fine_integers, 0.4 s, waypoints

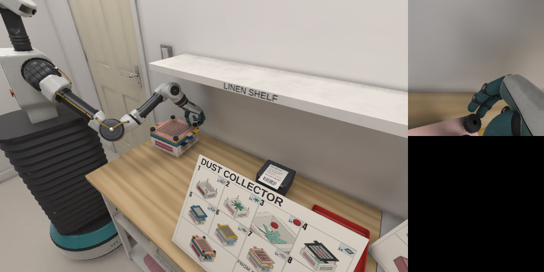R 540 -507 113, -1 0 -100, 88 -47 -1, 31, tips 15 24 124, 24 70 125, 6 70 126, -10 40 65, -21 40 58. Base. Camera -52 -1222 647, 56 61 -55, 73 -68 -1
53973,-50730,11339,-26917,-16132,228,3121,1494,2393,12402,2382,7013,12537,610,7015,12556,-974,4034,6532,-2138,3991,5793,0,0,0

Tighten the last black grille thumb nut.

53993,-50928,11409,-18434,-25433,115,2247,1510,2792,12402,2382,6513,12537,609,6514,12556,-978,4033,6575,-2136,3893,6012,-6,0,2
